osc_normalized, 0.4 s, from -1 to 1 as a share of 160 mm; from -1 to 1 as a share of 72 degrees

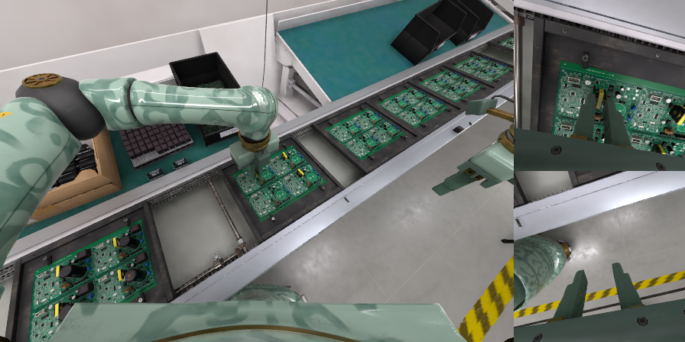R 385 -404 173, 1 0 -100, 47 -88 0, 34. L 480 5 80, 0 0 -100, 52 -85 0, 12. Base. Head 0 57. Camera 213 0 493, 54 0 -84, 0 -100 0

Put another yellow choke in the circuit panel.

[0.000, 0.000, 0.000, 0.000, 0.000, 0.000, 0.38, -0.059, 0.116, 0.163, 0.008, -0.007, 0.000, 0.59, 0.000, 0.000, 0.000, 0.000, 0.000]
